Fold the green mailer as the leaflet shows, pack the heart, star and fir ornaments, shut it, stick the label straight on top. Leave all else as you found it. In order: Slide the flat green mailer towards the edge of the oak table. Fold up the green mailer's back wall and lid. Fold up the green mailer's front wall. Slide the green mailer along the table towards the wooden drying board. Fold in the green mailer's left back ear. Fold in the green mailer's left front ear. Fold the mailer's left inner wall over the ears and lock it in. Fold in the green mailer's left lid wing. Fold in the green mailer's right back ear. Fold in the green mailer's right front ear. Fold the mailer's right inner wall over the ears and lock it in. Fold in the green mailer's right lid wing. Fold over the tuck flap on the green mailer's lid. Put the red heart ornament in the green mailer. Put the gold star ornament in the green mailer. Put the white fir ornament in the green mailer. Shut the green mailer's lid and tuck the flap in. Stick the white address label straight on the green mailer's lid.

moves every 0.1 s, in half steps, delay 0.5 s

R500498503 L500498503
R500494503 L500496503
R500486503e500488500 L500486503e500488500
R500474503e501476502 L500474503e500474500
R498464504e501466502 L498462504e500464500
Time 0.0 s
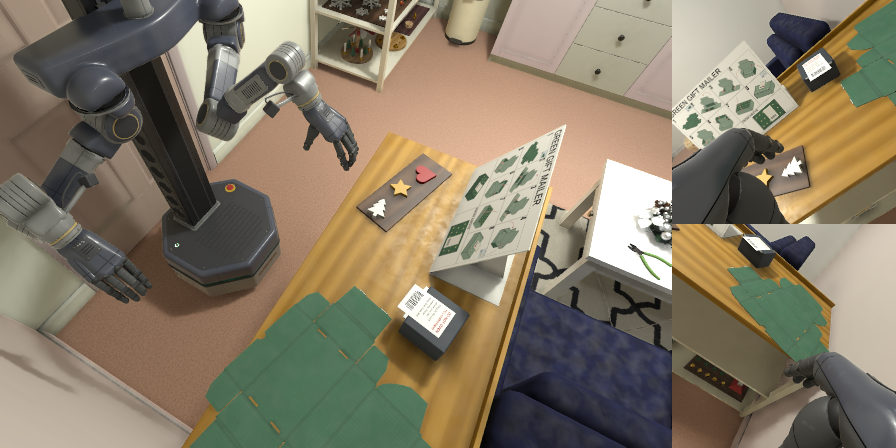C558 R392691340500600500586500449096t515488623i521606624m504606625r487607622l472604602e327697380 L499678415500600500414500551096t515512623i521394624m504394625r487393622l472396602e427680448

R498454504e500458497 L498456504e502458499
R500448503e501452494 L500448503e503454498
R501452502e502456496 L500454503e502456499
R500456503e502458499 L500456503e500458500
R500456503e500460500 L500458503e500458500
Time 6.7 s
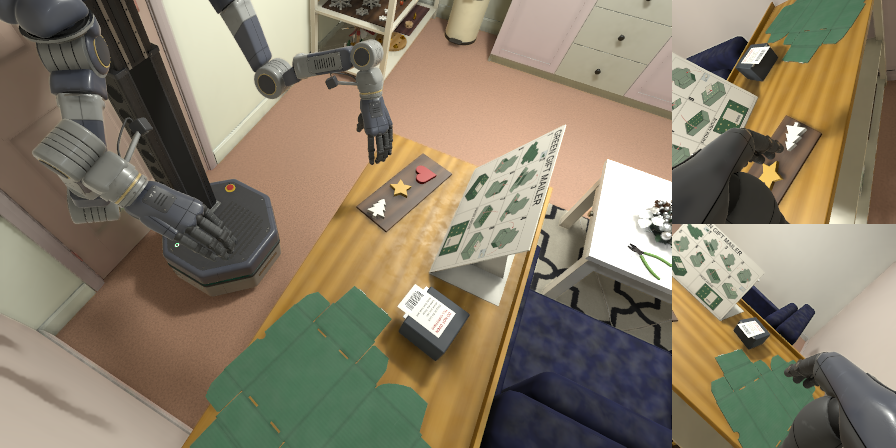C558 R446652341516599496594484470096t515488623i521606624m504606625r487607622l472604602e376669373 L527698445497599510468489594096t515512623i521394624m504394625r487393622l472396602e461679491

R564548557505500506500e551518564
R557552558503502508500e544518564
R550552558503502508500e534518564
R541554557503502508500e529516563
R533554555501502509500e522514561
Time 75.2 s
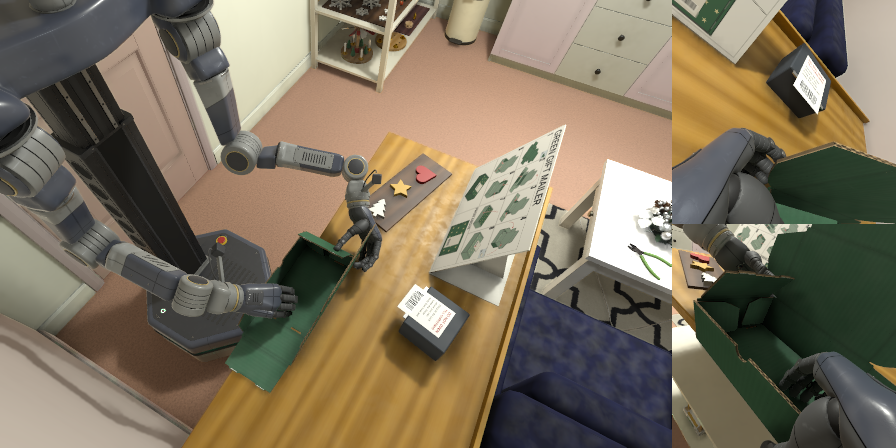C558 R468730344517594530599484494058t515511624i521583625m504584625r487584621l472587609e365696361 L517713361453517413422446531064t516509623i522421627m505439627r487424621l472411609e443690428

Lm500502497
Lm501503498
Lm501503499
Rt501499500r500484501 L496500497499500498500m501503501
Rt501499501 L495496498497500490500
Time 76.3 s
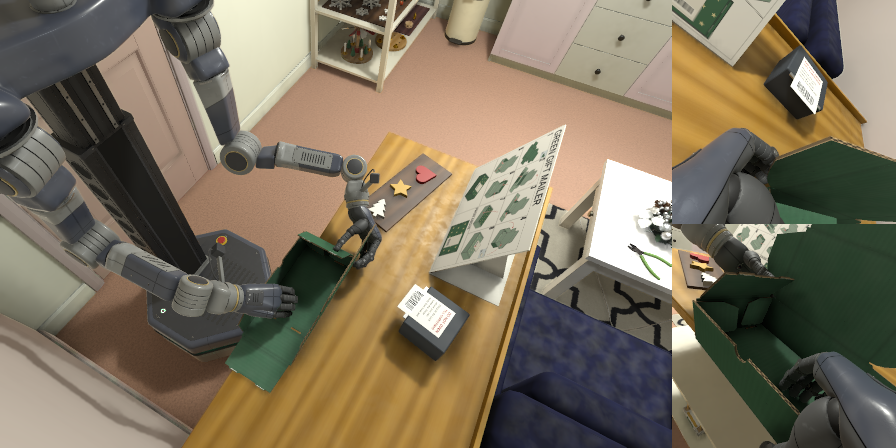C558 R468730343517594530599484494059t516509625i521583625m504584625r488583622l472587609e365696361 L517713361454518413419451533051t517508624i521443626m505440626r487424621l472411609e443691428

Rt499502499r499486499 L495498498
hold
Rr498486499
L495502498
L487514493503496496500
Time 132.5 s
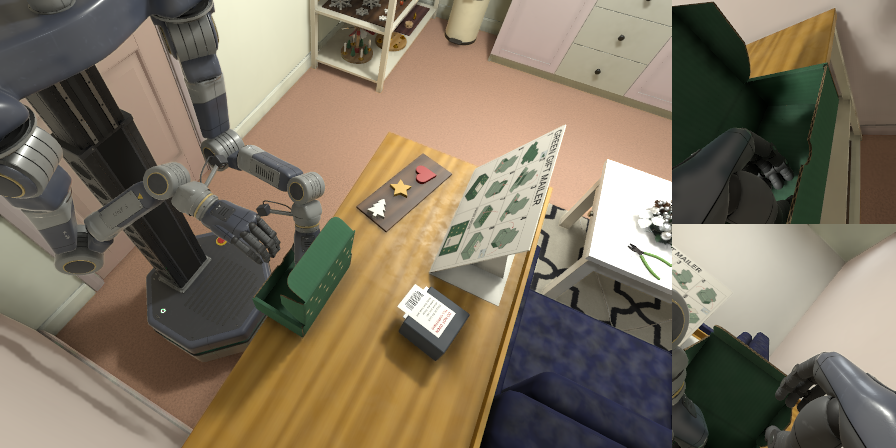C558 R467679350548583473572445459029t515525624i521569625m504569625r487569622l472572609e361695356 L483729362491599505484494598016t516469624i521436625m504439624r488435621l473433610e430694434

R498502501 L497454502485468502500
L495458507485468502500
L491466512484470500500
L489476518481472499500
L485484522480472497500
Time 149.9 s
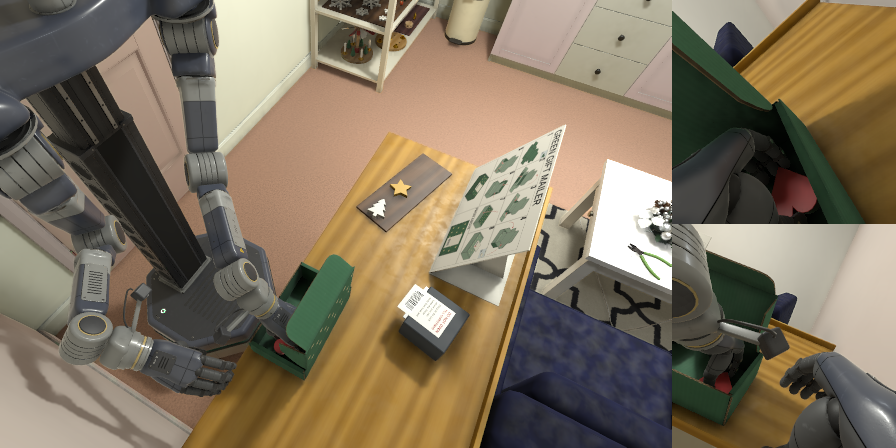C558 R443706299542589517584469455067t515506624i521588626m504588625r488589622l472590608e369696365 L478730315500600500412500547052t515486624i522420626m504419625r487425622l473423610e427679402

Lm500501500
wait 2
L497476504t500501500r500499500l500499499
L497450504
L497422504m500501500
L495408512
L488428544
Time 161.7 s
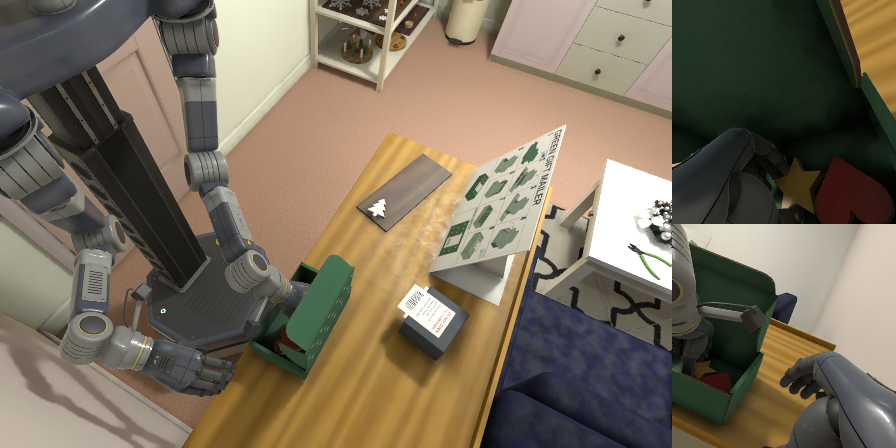C558 R443706299542589516584469455067t515506624i521588626m504588625r488589622l472590608e369696365 L487730328501600500401500514031t515477624i521432625m504429626r487437622l472435609e426681404

Lt500504500i500495500r500489500l500489500
Lt500504500m500497500
hold
Lt500501500
Lt500499500l500499500
hold
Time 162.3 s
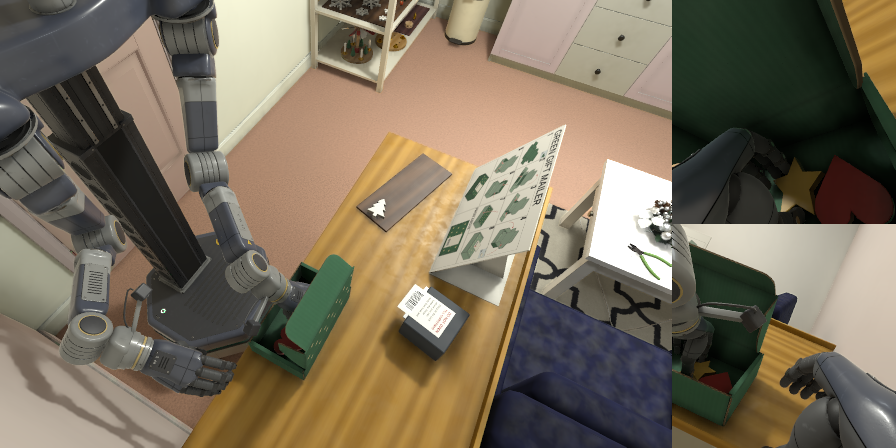C558 R443706299542589516584469455067t515506624i521588626m504588625r488589622l472590608e369696365 L487730328500600500401500514040t515481624i521428625m504424625r487432622l472430609e426681404

hold
hold
Lm500501500
L500498504t500499501
hold
Lm500501500
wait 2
L499480503t500509499i500492500m500493500r500492500l500492500
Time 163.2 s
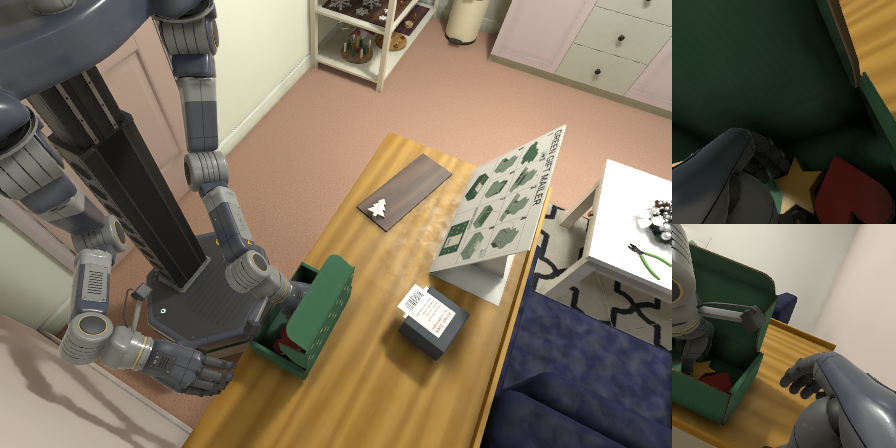C558 R443706299542589516584469455067t515506624i521588626m504588625r488589622l472590608e369696365 L487730328500600500401500514045t515483624i521424625m504423625r487424622l472421609e426681404

L497456504t500511499
L493428504t500507499
L490412510t500501500l500499500e485492490
L477424536
L466448562
L465470581500502500500
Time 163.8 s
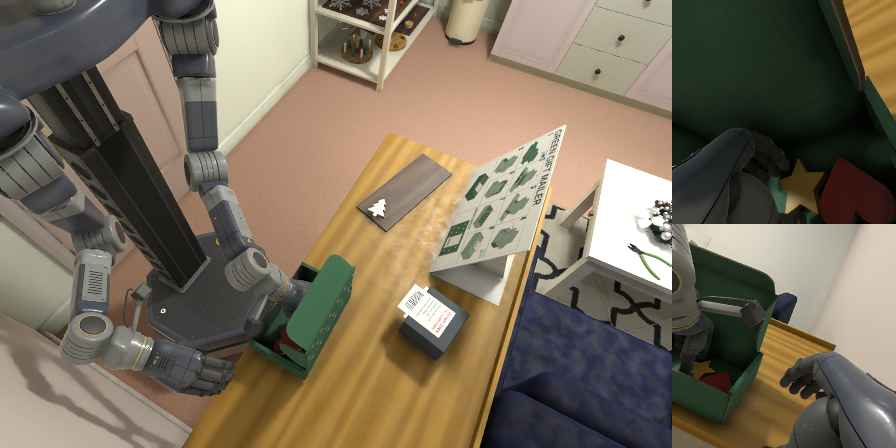C558 R443706299542589517584469455067t515506624i521588626m504588625r488589622l472590608e369696365 L487727328500600500401500514051t515487625i521420625m504420625r487420622l472417609e426681404

L474484593500506500500
L499494597501512502500
L527498597501518502500
L542500596503520501500
L546500591502520499500
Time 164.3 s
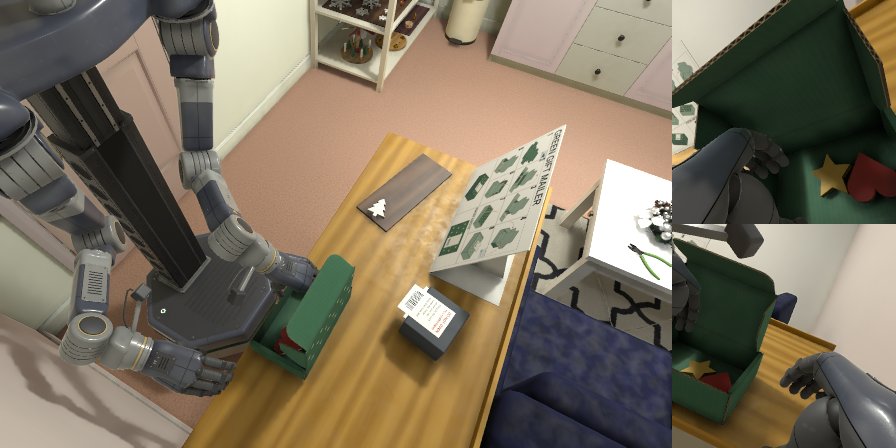C558 R443706298542589517584469455067t515506624i521588626m504588625r488589622l472590608e369696365 L481708338501600500401501515058t515490624i521417625m504417625r487416622l472414609e421683407

L550498589500520500500
L553496587500516500500
L561494580500510500500
L568494572500506500500
L574494566e513494474
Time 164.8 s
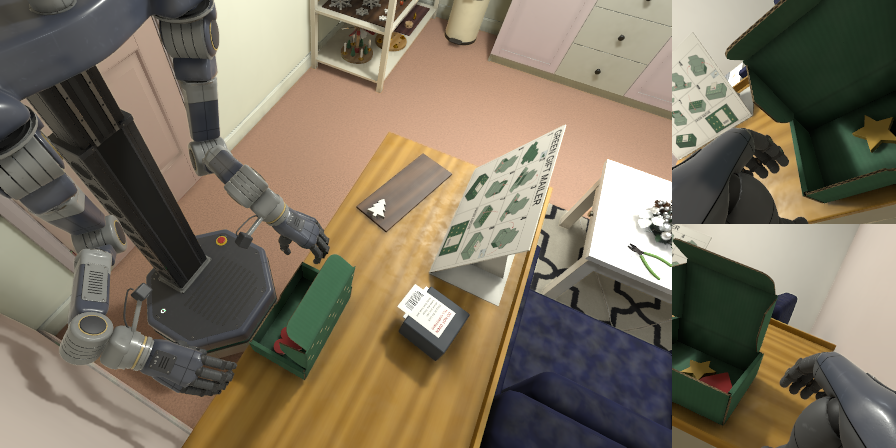C558 R443706299542589517584469455067t515506624i521588626m504588625r488589622l472590608e369696365 L486707363500600500404500529058t515490624i521417625m504417625r487416622l472414609e422692426

L577494564
L576494563
L577494564
L577494564
L579492563
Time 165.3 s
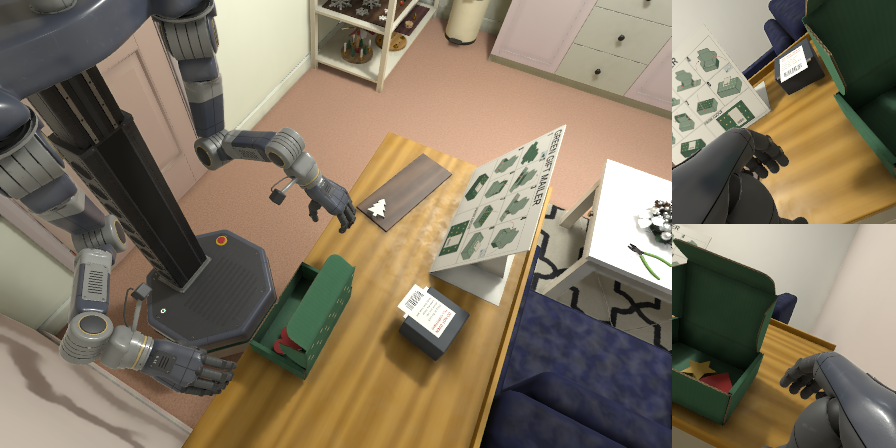C558 R443706299542589516584469455067t515506624i521588626m504588625r488589622l472590608e369696365 L503706385500600500408500539058t515490624i521417625m504417625r487416622l472414609e425695435

L576492563
L573494560
L559494547
L540494535
L520496519
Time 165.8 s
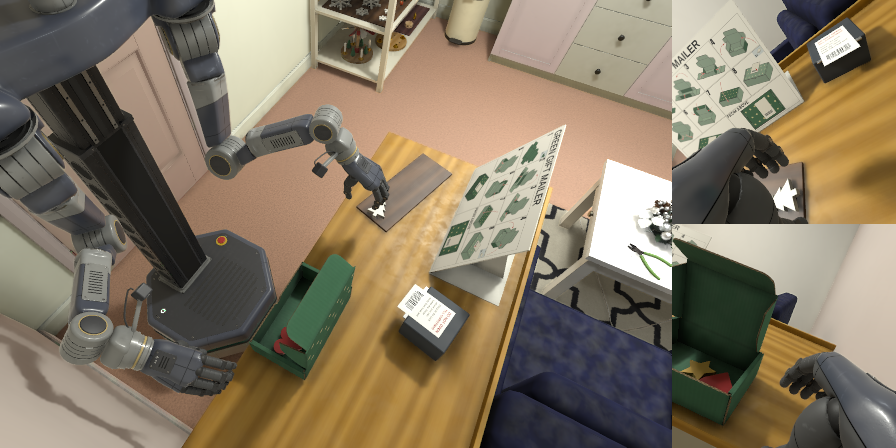C558 R443706299542589516584469455067t515506624i521588626m504588625r488589622l472590608e369696365 L525704402500600500408500539058t515490624i521417625m504417625r487416622l472414609e434691425

hold
hold
hold
hold
hold
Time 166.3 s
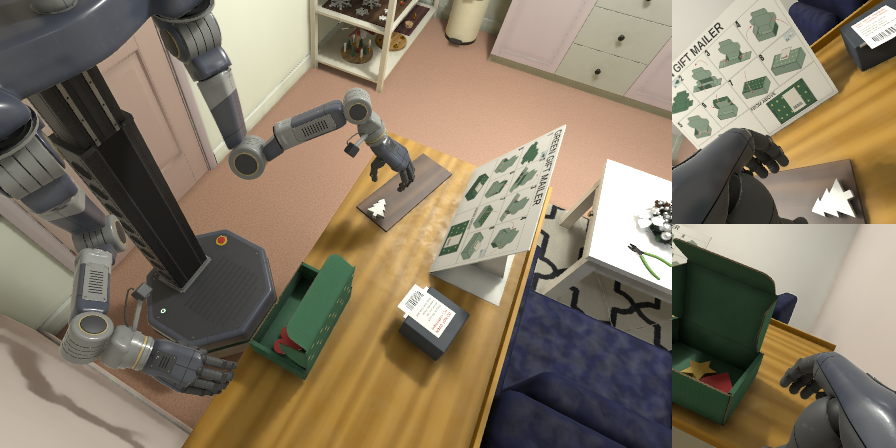C558 R443706299542589516584469455067t515506624i521588626m504588625r488589622l472590608e369696365 L542703415500600500408500539058t515490624i521417625m504417625r487416622l472414609e450685420

L497500499500502500500
hold
L497498502500500500500
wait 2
L494520497e487504498
L488544491
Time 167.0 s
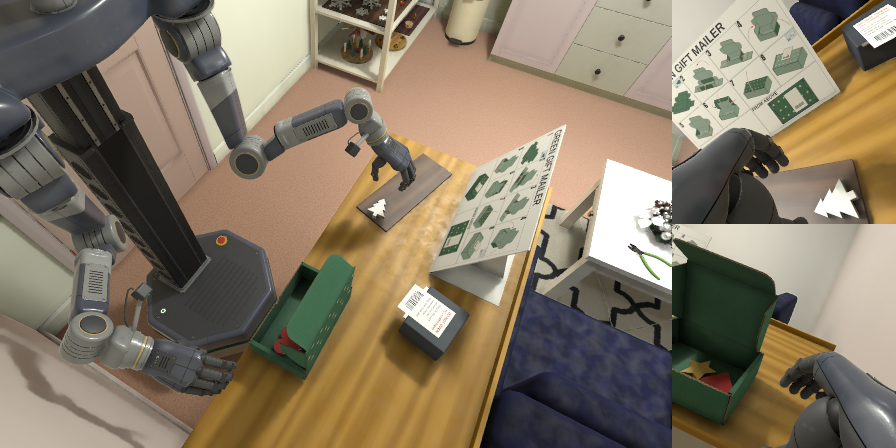C558 R443706299542589516584469455067t515506624i521588626m504588625r488589622l472590608e369696365 L542703415500600500408500540058t515490624i521417625m504417625r487416622l472414609e450685420

L481566483
L479580482
L484578488
L493564495
L498546501
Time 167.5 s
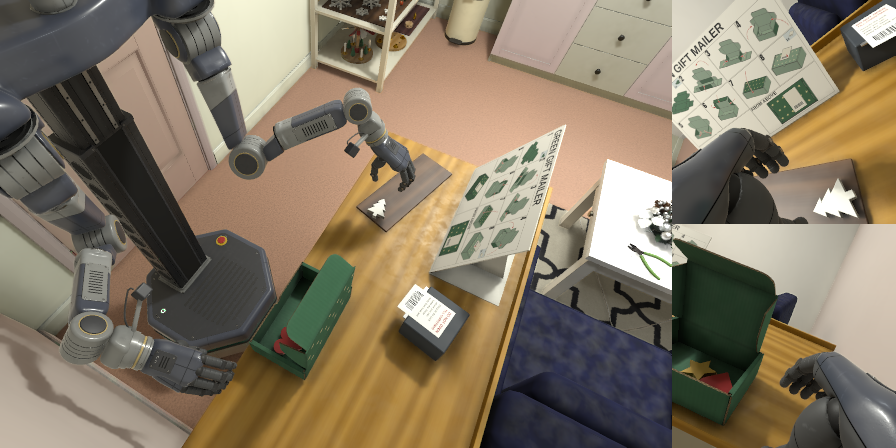C558 R443706299542589516584469455067t515506624i521588626m504588625r488589622l472590608e369696365 L541705415500600500408500540058t515490624i521417625m504417625r487416622l472414609e449685420

L500530500
L500514500
L498504501
hold
hold
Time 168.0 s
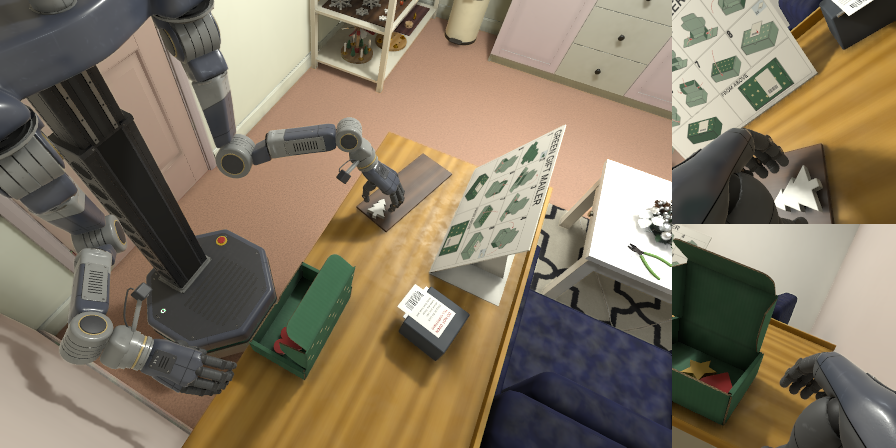C558 R443706299542589516584469455067t515506624i521588626m504588625r488589622l472590608e369696365 L537724411500600500408500540058t515490624i521417625m504417625r487416622l472414609e440691426

L498498501t500491500i500509500m500508500r500508500l500509500
Lt500487500i500512500m500512500r500512500l500512500
Lt500488500i500512500m500512500r500512500l500511500
L498498501t500489500i500512500m500512500r500512500l500511500
Lt500491500i500504500m500505500r500505500l500505500
Lt500501500i500501500m500501500r500506500l500506500
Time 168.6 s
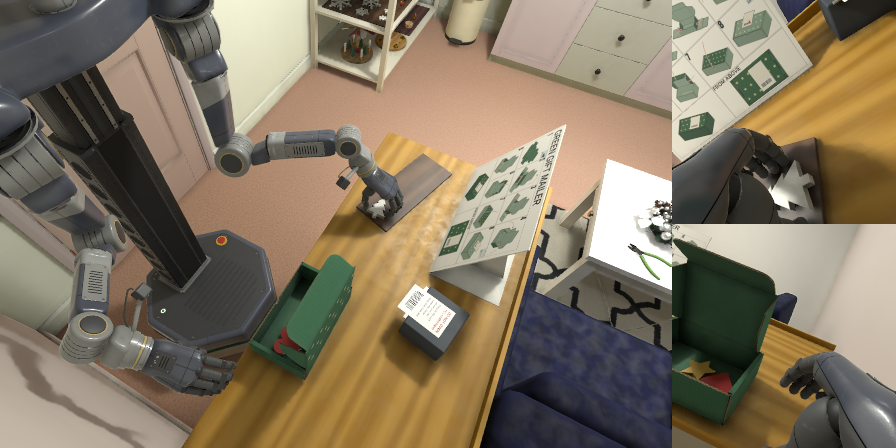C558 R443706299542589516584469455067t515506624i521588626m504588625r488589622l472590608e369696365 L537728411500600500408500540058t515490624i521417625m504417625r487416622l472414609e439691427

L498496501t501494498i500503499m500500499
L498478501t501488496i500507498m500503498
L497456499t501482496i500509498m500504499r500503499
L483442491500502500500m500504499
L467438477500506500500i500510498m500505499l500501500
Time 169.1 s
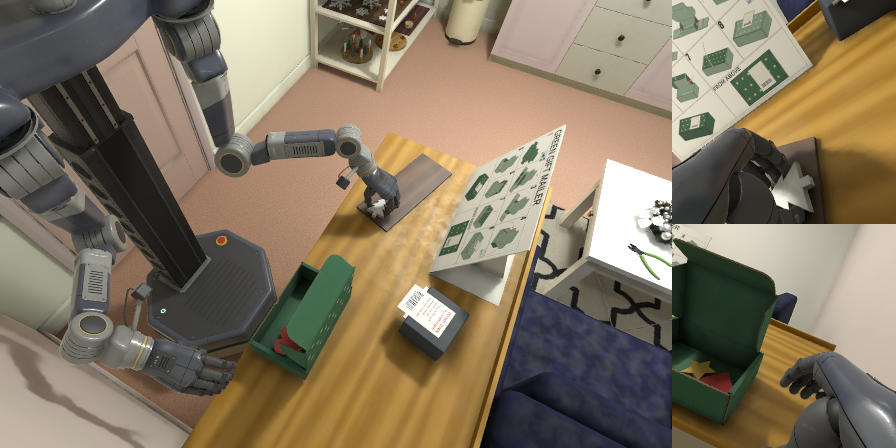C558 R443706299542589516584469455067t515506624i521588626m504588625r488589622l472590608e369696365 L537728411500600500408500540032t515478625i521430626m504431626r487432622l472431609e439691427

L444454461500510500500
L424474446500512500500t500483496i500511498m500506499l500502500e456512516
L417482441500514500500
L417482441500514500500
L418482440501514502500
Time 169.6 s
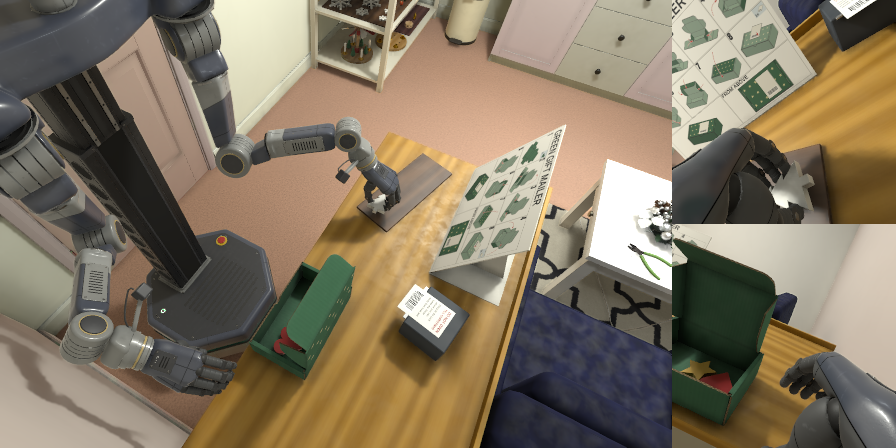C558 R443706299542589516584469455067t515506624i521588626m504588625r488589622l472590608e369696365 L536720410500600500408500540031t516476624i521430625m504431625r487435622l472434609e439691426

L418484440499514503500
L417484439498514501500
L418484436500514500500
L423486433502518499500
L430490424503522501500
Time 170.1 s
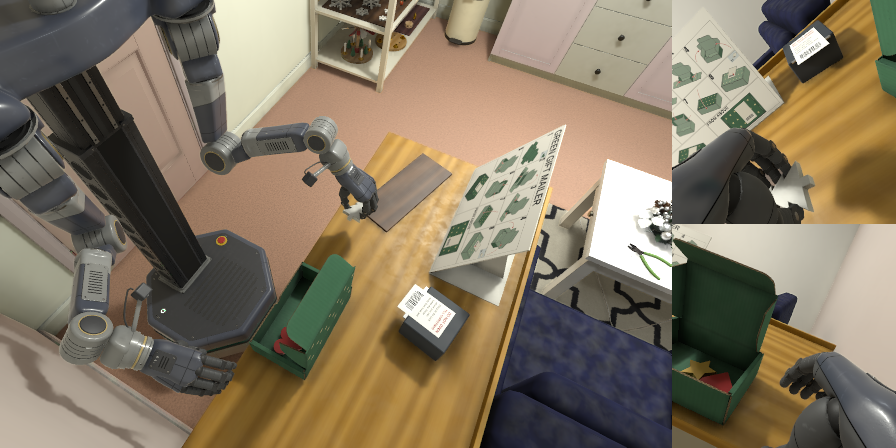C558 R443706299542589516584469455067t515506624i521588626m504588625r488589622l472590608e369696365 L517712396501600500414501551030t515477624i521431626m504432626r487435622l472436609e428694432

L440496417504524500500
L446498411506526499500
L454502409506528499500e499488445
L465504409506532499500e499484441
L489508419504534500500
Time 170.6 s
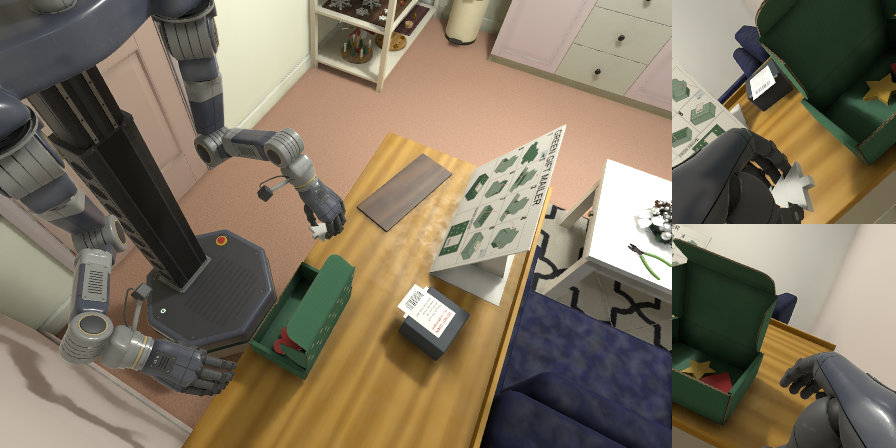C558 R443706299542589516584469455067t515506624i521588626m504588625r488589622l472590608e369696365 L494707378501600501422501563030t515477624i521431626m504432626r487435622l472436609e424695438

L514514430504534500500
L529532445504530500500
L533548461502526499500
L526560485500514500500
L516562505
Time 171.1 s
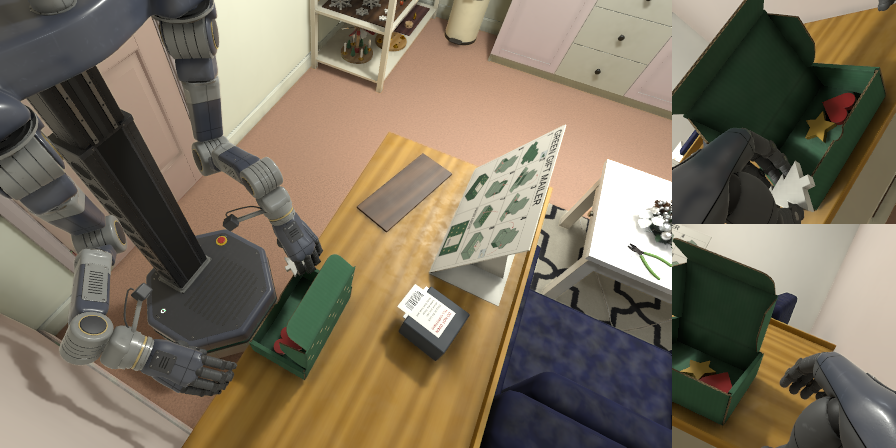C558 R443706299542589516584469455067t515506624i521588626m504588625r488589622l472590608e369696365 L481708353503600507441496581030t515477624i521431626m504432626r487435622l472436609e424692426

L509550511
L502534508
L501528506
L500524504
L501512502
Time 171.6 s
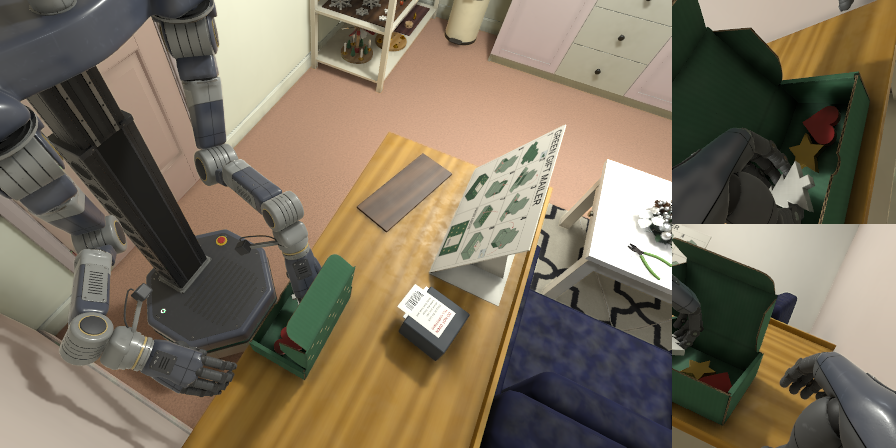C558 R443706298542589516584469455067t515506624i521588626m504588625r488589622l472590608e369696365 L487718340505599510463493593030t515477624i521431626m504432626r487435622l472436609e429688416

L499502503
hold
hold
Lt500486497i499508498m501504498
Lt500495499i500503499m500501499r500501500
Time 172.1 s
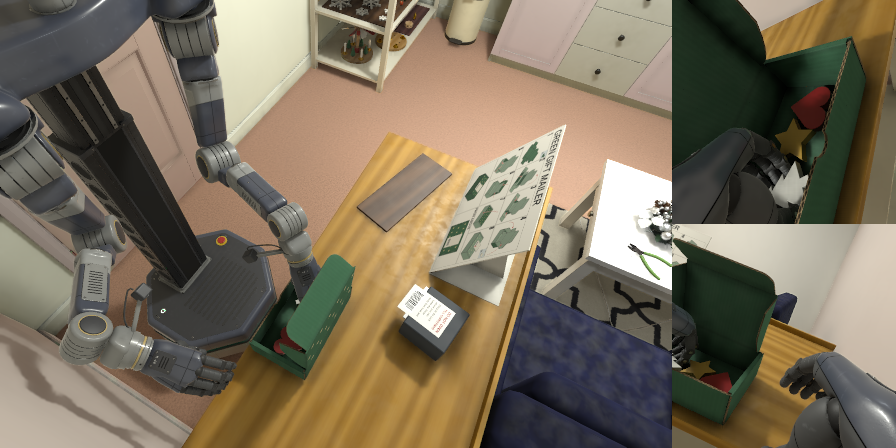C558 R443706299542589516584469455067t515506624i521588626m504588625r488589622l472590608e369696365 L488729341505599509463493593030t515477624i521431626m504432626r487435622l472436609e429690419

Lt500501500i500499500m500499500r500499500l500499500
Lt500502500i500498500m500498500r500498500l500497500
Lt500503500i500496500m500497500r500496500l500496500
Lt500504500i500495500m500496500r500495500l500495500
Lt500505500i500493500m500494500r500491500l500488500
L501500502t500503500i500493500
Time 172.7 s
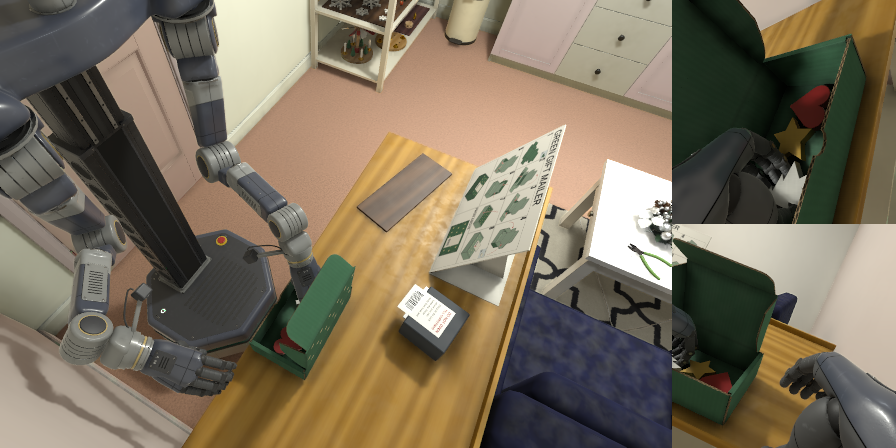C558 R443706299542589516584469455067t515506624i521588626m504588625r488589622l472590608e369696365 L488729341505599509463493592031t515477624i521431626m504432625r487435622l472436609e429690420

Lt500500499i500494500
Lt500499500
Lt500499500
Lr501500500
hold
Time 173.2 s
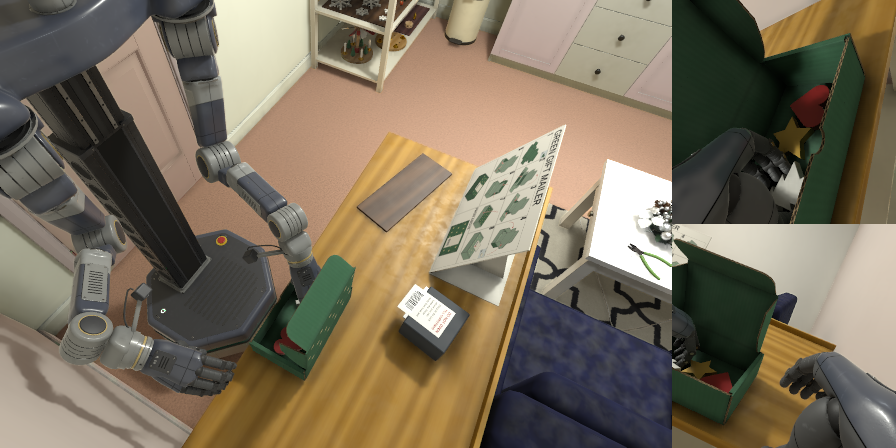C558 R443706299542589516584469455067t515506624i521588626m504588625r488589622l472590608e369696365 L488729341505599509463493593040t515483625i521427625m504427625r487428622l472428610e429690420

hold
R505498502503500501500 L499480498500502500500t500509500i499488500m500491500r500491500l500491500
R513500499508500502500 L498458497t500517500i499477499m500483500r500483500l500485498
R520500498514500504500 L492432491499494498500t500518500i500482500m500482500r500482500l500485497
R522500499516500505500 L483416491497486499500i500492500e490488474
R525500500516502505500 L469420501492478498500i500501501l500496498
R525500500515502503500 L457432517488472495500i500502500
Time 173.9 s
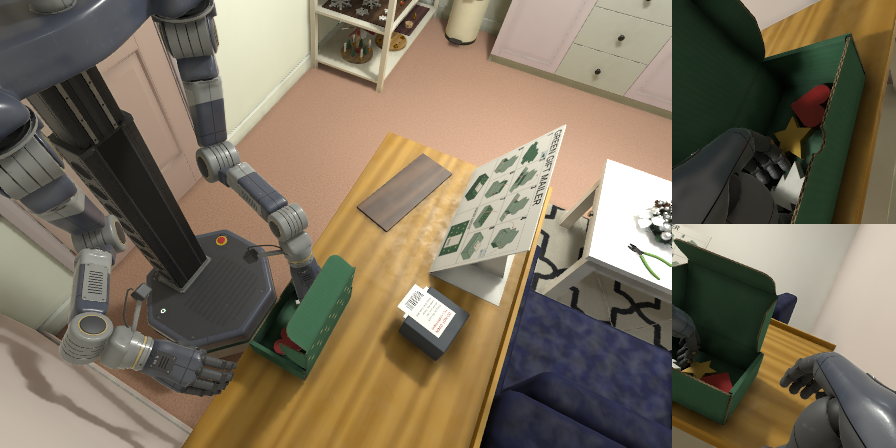C558 R443706299542589517584470455067t515506624i521588626m504588625r488589622l472590608e369696365 L488729341505599509463493593045t515483624i521422625m504424625r488423622l472421609e429690419

R523500501515500503500 L450446530486470492500
R524500502516500505500 L449456536483472491500
R525500500516500505500 L451460535483472491500
R525500500515500506500 L455456530483472491500
R525500500515500506500 L468442513485474490500
